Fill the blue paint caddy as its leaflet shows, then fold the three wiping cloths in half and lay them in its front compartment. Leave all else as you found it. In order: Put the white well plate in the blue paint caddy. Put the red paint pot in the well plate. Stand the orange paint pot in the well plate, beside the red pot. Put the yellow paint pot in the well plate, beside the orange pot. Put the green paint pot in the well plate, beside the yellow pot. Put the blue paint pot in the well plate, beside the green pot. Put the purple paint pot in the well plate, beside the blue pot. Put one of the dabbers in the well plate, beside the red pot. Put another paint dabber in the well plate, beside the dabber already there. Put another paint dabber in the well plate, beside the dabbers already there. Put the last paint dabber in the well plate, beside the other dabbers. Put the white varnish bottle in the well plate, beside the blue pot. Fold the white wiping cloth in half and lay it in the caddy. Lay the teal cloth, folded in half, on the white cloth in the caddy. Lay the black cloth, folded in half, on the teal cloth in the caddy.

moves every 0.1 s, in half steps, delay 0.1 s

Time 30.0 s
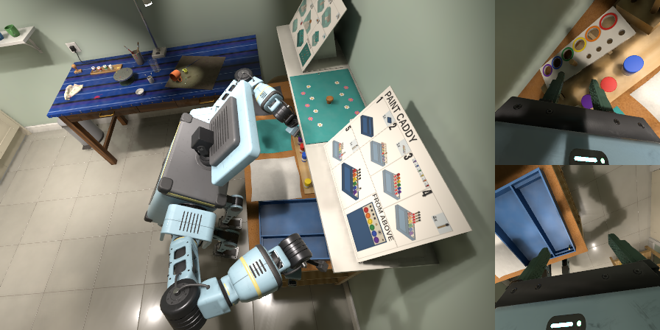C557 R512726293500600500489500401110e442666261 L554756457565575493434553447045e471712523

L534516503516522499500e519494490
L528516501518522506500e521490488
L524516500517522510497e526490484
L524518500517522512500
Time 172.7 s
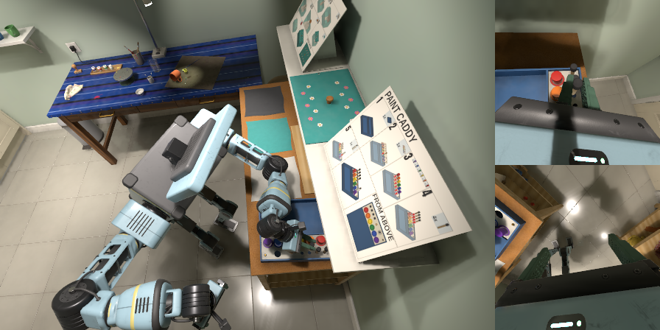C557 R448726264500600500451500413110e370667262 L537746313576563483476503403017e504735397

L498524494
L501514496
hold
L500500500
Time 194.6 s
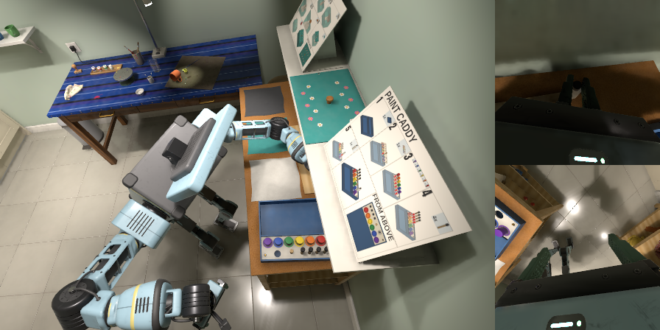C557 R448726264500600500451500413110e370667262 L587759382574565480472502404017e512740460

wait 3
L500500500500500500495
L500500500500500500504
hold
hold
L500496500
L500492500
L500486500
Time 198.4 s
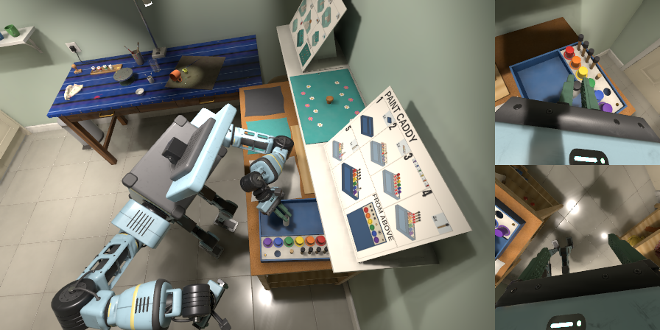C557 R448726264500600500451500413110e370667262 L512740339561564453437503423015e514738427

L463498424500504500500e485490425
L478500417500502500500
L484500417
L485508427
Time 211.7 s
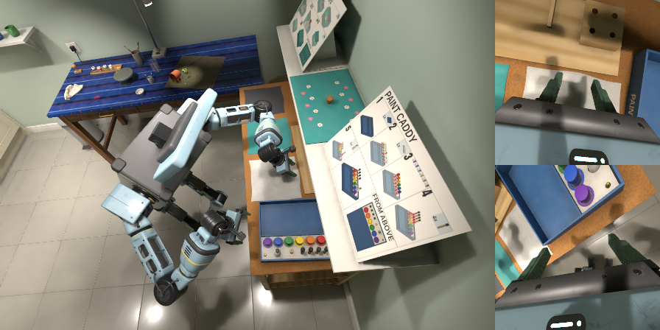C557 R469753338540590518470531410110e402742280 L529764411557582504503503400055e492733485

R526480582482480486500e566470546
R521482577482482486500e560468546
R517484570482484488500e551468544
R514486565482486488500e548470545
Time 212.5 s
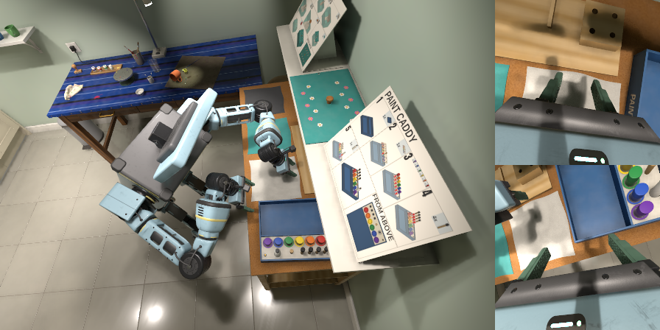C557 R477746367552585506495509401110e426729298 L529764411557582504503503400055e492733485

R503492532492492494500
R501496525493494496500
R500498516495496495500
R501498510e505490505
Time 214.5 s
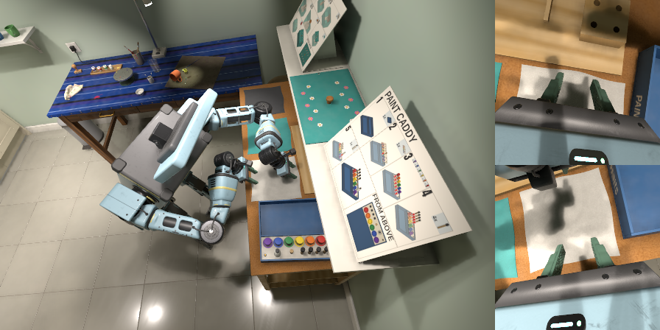C557 R480765403557582501503499400050e438733327 L529769410557582504503503400052e492736484

R501552527e498526521 L500528500
R502544516e497522511 L500528500
R501534510e496518509 L500522500
R502524506e497512503 L500516500498500501500
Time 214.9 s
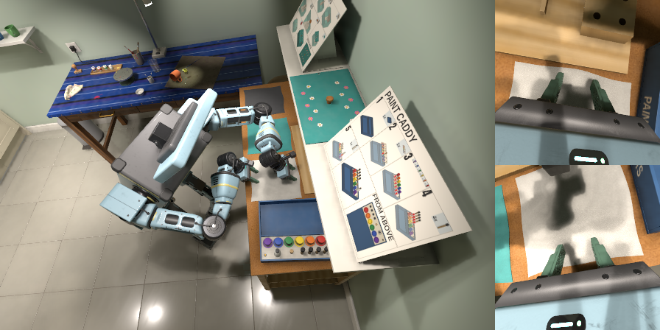C557 R481776409557582501503499400050e438738332 L529775410557582504503503400052e491738485

hold
R500504500
hold
hold
R500504500 L500504500
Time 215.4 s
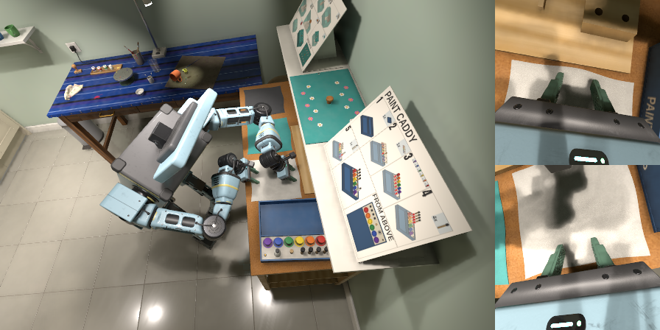C557 R481778409557582502503500400050e437740333 L529777410557582503503502400052e491739485

R500512500 L500510500
R500516500 L500512500
R500512500 L500508500
R500506500 L498508501
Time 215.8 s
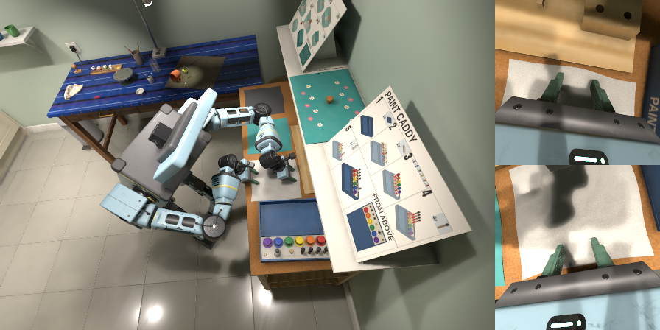C557 R481780409557582502503500400050e437741333 L529778410557582503503502400051e491739485

hold
hold
L500508500
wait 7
L500508500498500501500
hold
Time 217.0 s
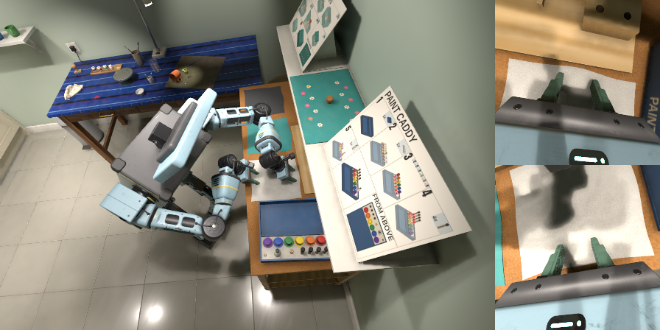C557 R481780409558582502503500400050e437741333 L529778410558582503503501400051e490740485

hold
L499508498501500502497
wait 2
L500508500501500502496
L500508500501500502508
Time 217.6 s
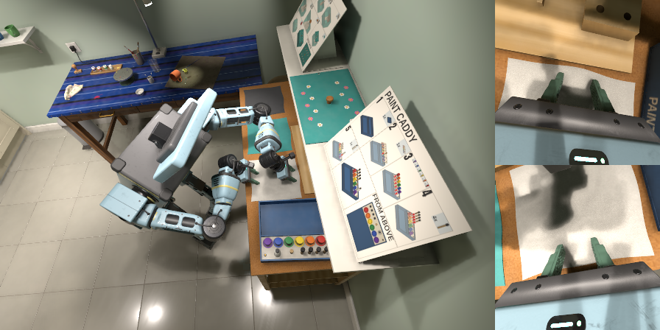C557 R481780409558582502503500400050e437741333 L529778410558582502503500400051e490740486

hold
hold
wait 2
R500506500500500500493 L500506500501500502495
L500508500
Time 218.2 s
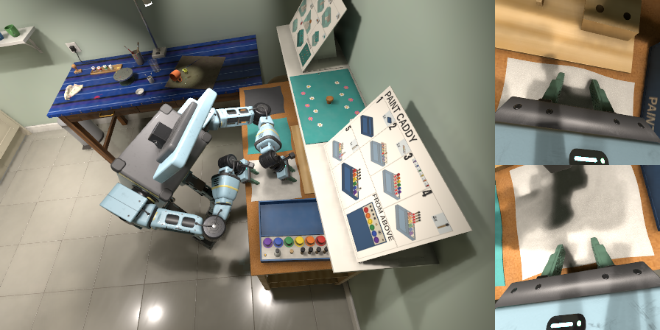C557 R481780409558582502503500400049e437741333 L529778410558582501503500400049e490740486

R499506498501500502494 L500508500501500502492
hold
hold
hold
R500506500498500501494 L501508502500500500494
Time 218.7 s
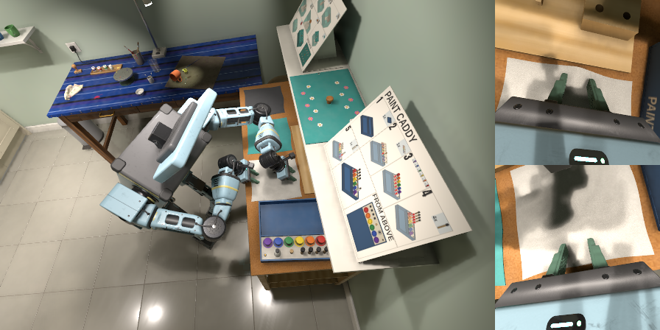C557 R481780409558582502503501400038e437741333 L529778410557582501503499400038e490740486

hold
R500506500501500502500
hold
R500506500501500502494 L501508502502500501494
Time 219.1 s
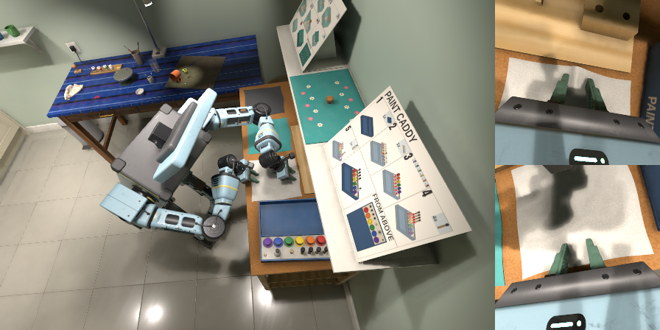C557 R481780409558581502503500400032e437741333 L529778410558581501503499400033e490740486

hold
L501508502501500502500
hold
R501506502499500502494 L501508502501500502494
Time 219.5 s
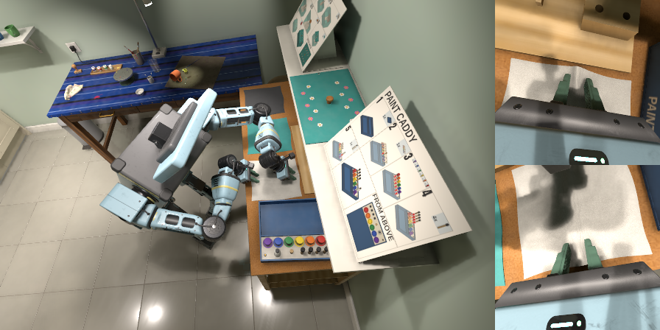C557 R481780409558582502503500400027e437741333 L529778410558582501503500400027e490740486

hold
hold
hold
R500506500500500500494 L501508502501500502493
hold
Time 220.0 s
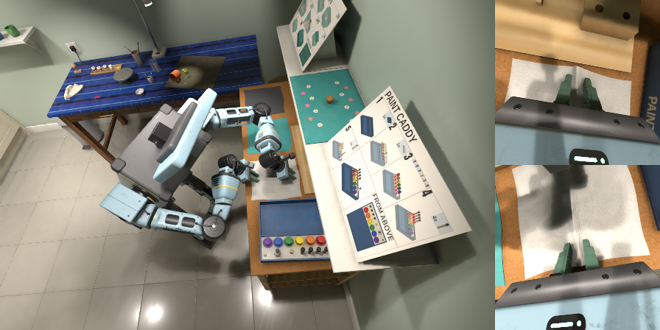C557 R481780409557582502503500400021e437741333 L529778410558582501502500400022e490740486

hold
hold
R502506499501500502494 L501508502501498502494
hold
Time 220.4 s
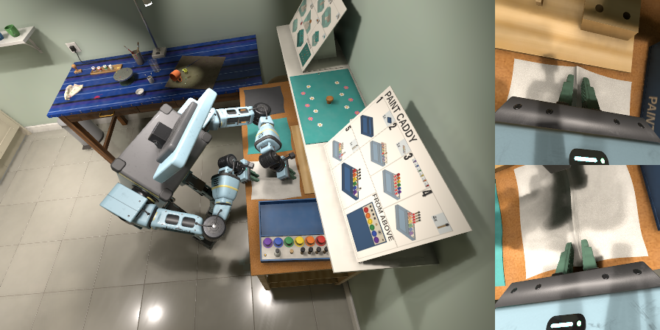C557 R481780409558581502503500400011e437741333 L529778410558582501502499400010e490740486

hold
hold
R500508500500500500496 L500510500501500502497
R500506500
R500506500499500502503 L500508500
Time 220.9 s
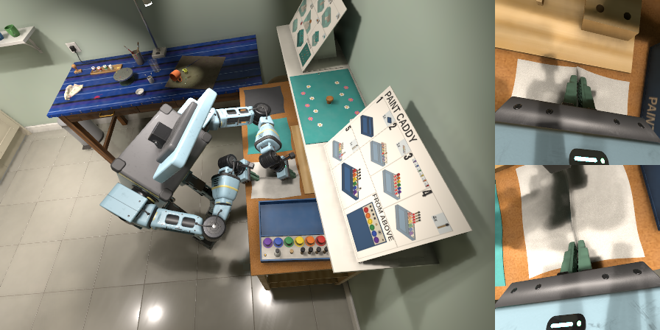C557 R481780409558581502503500400005e437741333 L529778410558582501503499400005e490740486

hold
R500506500501500502495 L500508500500500500495
hold
hold
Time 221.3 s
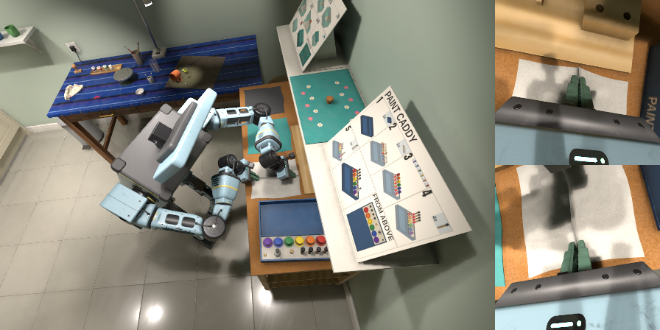C557 R481780409558582502503500400002e437741333 L529778410558582501503499400002e490740486

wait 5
R500502500 L501504502
R500496500 L501498502
R500486500 L501488502501500502500
R500476500 L500476500
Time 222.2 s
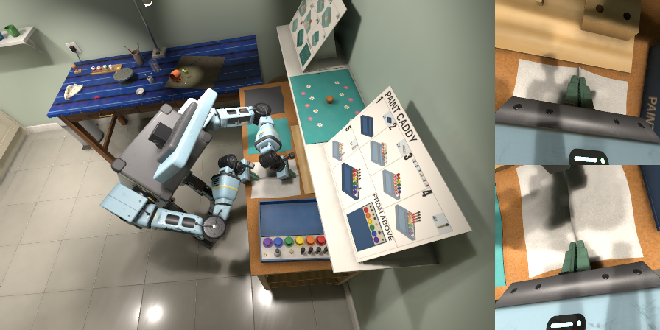C557 R481780409557582502503500400002e437741333 L529778410557582501503500400002e490740486

R498470501 L500468500
R500464500 L500464500
R500458500 L500458500
R500454500 L500454500
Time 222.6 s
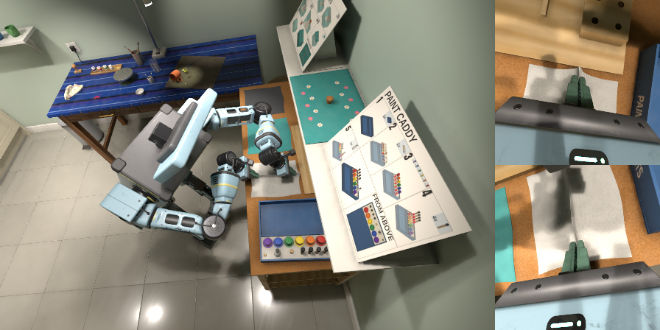C557 R481773409557582502503500400002e437739333 L529771410557582501503500400002e491738486

R500450500e508472506 L500450500
R498450501e508470506 L502450499
R500450500e507468502 L501452498
R501452498e508458498 L501452498
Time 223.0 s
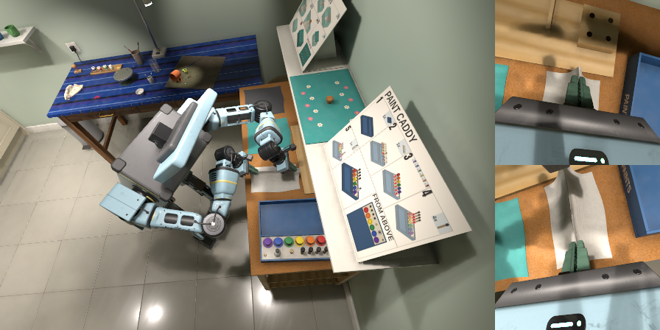C557 R481762409557582502503500400002e439733334 L529760410557582501503500400002e492734485

R504454493e506450492 L506452492
R510458485e503458489 L512458484
R518468474e499474482 L519468472
R522478467e497486474 L524480465500502500500
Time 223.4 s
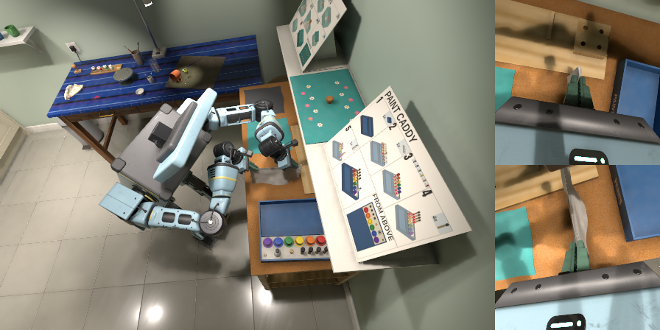C557 R482752407557582502503500400002e440724332 L531751408557582501503500400002e494729481

R525486462 L527486462
R527490462 L528490459
R526492460 L528492457499502498500e509486456
R526492460498502501500 L528494459
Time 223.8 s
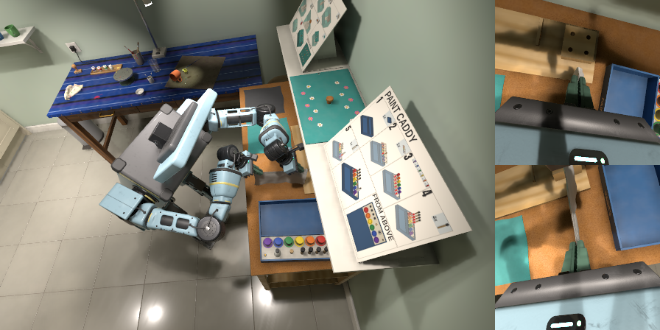C557 R488750399557582502503501400002e439722326 L536748399557582501502500400002e497728472

R527492462 L526492460
R527494462 L526494460500502500500
R523494465 L525494462
R520494468500502500500 L523494469
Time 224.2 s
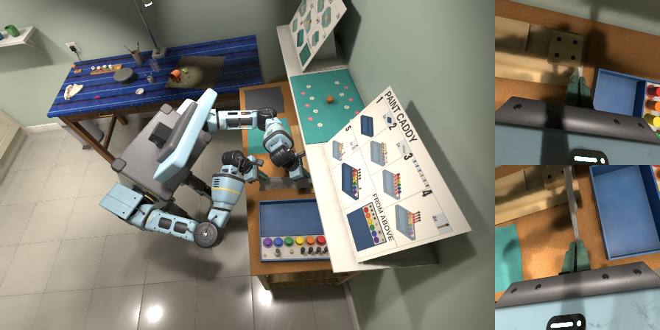C557 R494748391557582501502500400002e438722321 L542746390557582500501500400002e498726463

R516494475 L518494474
R513496480 L515496479
R510496485 L512498484
R508498490 L509498487
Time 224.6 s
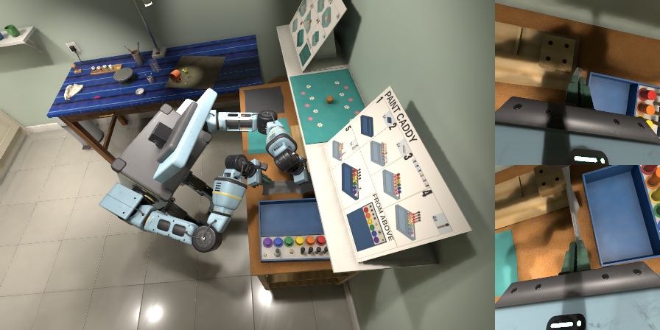C557 R497747385557582500501500400002e436722317 L546745385557582500501500400002e498724457

hold
R499500498
hold
hold
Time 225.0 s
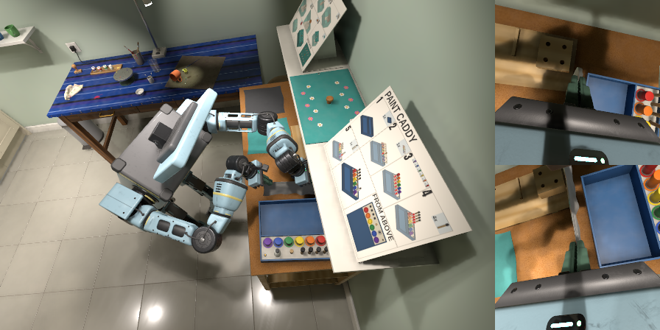C557 R498747384557582500501500400002e436722317 L546745384557582500501500400002e498724455

R500500500
hold
hold
hold
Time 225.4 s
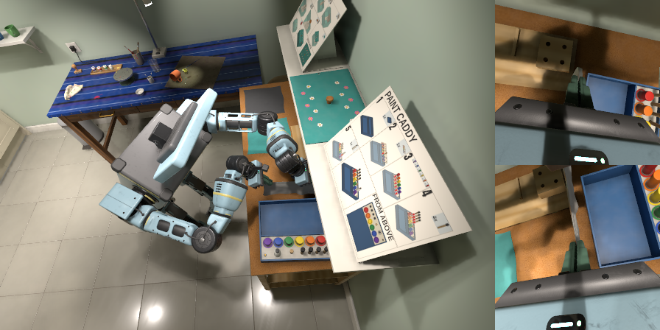C557 R498747384557582500501500400002e436722317 L546745384557582500501500400002e498724455

hold
hold
hold
hold
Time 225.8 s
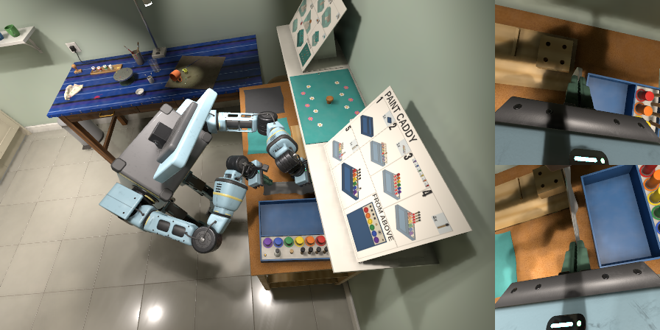C557 R498747384557582500501500400002e436722317 L546745384557582500501500400002e498724455

hold
hold
hold
hold
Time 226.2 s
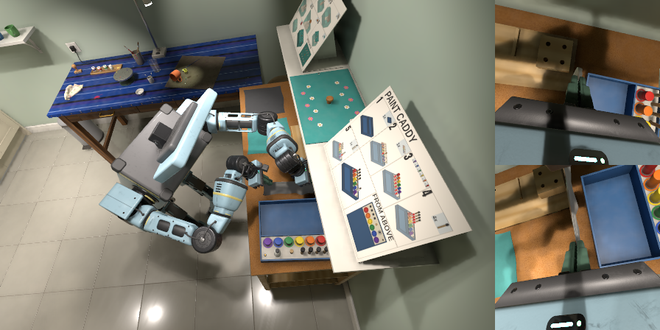C557 R498747384557582500501500400002e436722317 L546745384557582500501500400002e498724455

R499500496 L501500496
R500502492 L502502491
R500504485 L500504485500502500500
R499504482 L501506481
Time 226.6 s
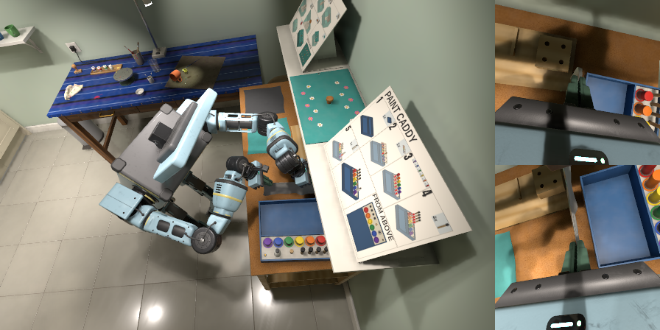C557 R498747383557582500501500400002e436722316 L546745383557582500501500400002e498724454

R500506477e493496481 L501506475
R501508473 L500506471
R500508469502502501500 L501508466499500498500
R501512465 L501512465e496498470
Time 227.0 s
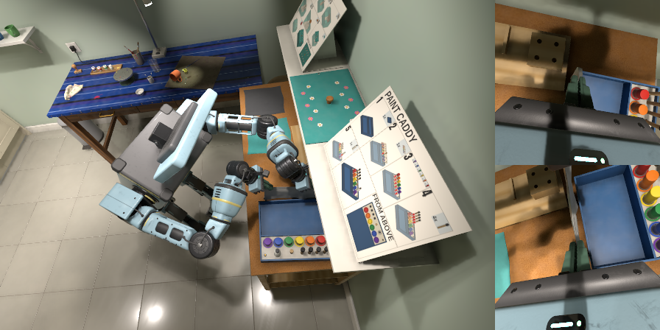C557 R498748379557582500501500400002e434722312 L546746378557582500500500400002e498724450

R501516465500500500500 L500516463e495498468
R501520465 L500518463e494500471
R499522467 L501522466
R501524466 L500524469
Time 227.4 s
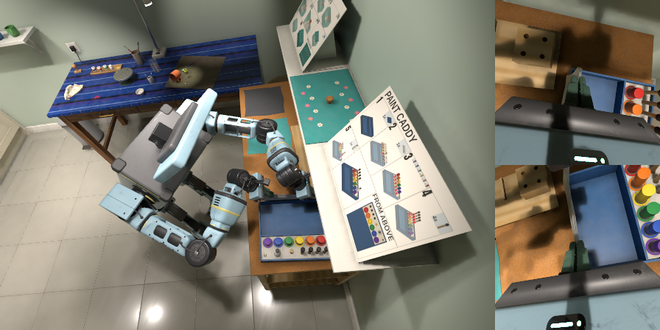C557 R498752371557582501501500400002e431725306 L547750370557582500500500400002e497724443

R500526469 L500528469
R500526469 L500526469
R501526466 L499526467
R502526468 L501524466
